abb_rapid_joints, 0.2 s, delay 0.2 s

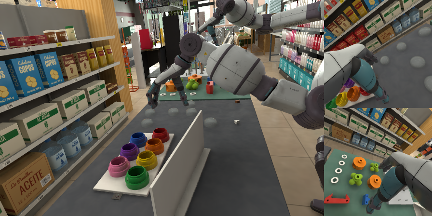R joints 104 22 -67 102 47 -98 67, 763 59 272, 0 0 -100, 100 0 0, 119, tips 21 -14 152, 30 130 154, 6 130 155. L joints 37 48 18 100 36 -87 16, 662 659 114, 0 0 -100, -92 -40 0, 112, tips 22 10 153, 30 -122 156, 6 -124 155. Torso joints 466. Base. Camera 179 1320 402, 58 -73 -35, -80 -58 -12
T_ROB_R: MoveAbsJ [103.6,21.9,-67.3,101.5,47.1,-98.1,67.3], vmax, fine, tool0;
T_ROB_R: g_MoveTo 119.0;
T_ROB_R: Set_thumb [21.3,-13.6,151.9];
T_ROB_R: Set_index [29.9,129.6,153.6];
T_ROB_R: Set_middle [5.7,130.3,154.5];
T_ROB_L: MoveAbsJ [36.7,47.9,17.8,100.4,36.4,-86.7,15.7], vmax, fine, tool0;
T_ROB_L: g_MoveTo 112.2;
T_ROB_L: Set_thumb [21.9,9.6,153.2];
T_ROB_L: Set_index [29.5,-122.1,155.6];
T_ROB_L: Set_middle [5.9,-124.0,154.5];
Set_torso [465.7];
Set_base [0.0,0.0,0.0];

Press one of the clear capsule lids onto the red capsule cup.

T_ROB_R: Set_thumb [21.2,-13.5,151.9];
T_ROB_L: MoveAbsJ [39.2,45.4,11.9,105.6,33.0,-90.1,21.2], vmax, fine, tool0;
T_ROB_L: g_MoveTo 87.4;
T_ROB_L: Set_thumb [20.9,-4.6,153.7];
T_ROB_L: Set_index [29.6,-113.7,154.9];
T_ROB_L: Set_middle [5.9,-112.0,154.5];
